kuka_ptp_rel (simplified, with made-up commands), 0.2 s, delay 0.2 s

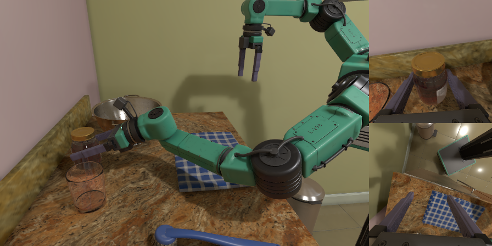R joints 141 12 -126 72 -37 90 166, 423 3 219, 0 0 -100, -85 53 0, 80. L joints 31 62 -33 80 1 -46 -106, 619 568 85, 73 59 -35, 62 -78 0, 69. Torso joints 731. Camera 67 819 401, 57 -71 -40, -78 -63 1

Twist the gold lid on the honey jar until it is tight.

L: PTP_REL {A1 -0.43, A2 -1.33, A3 -0.25, A4 -2.37, A5 -2.16, A6 1.75, A7 1.57}
L: GRIP(58.2)
